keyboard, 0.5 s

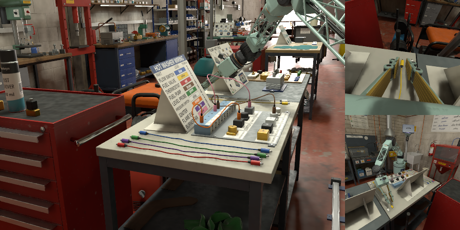R 145 394 1865, -72 62 33, 42 0 91, 26. Base. Camera 1315, -1 28 96, 100 3 0

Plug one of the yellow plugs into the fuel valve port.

> a13 f23 w7
